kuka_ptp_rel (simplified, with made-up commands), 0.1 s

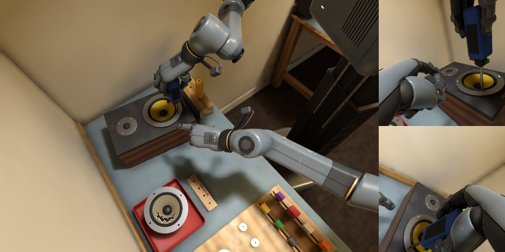R joints 36 30 -49 113 11 -95 63, 561 -58 336, 4 -8 -100, 100 -5 4, 34, tips 8 26 122, 26 73 124, 6 80 124, -16 84 121. L joints 18 53 -57 110 -1 -22 83, 530 56 239, 16 -52 -84, -93 21 -30, 0, tips 35 -78 94, 30 -110 121, 6 -40 65, -13 -38 59. Torso joints 861. Base. Camera 583 408 928, -5 -48 -87, -97 25 -9

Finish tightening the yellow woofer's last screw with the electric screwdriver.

R: GRIP(18.8)
R: SET_thumb({thumb_x 2.4, thumb_y 0.0, thumb_z -0.9})
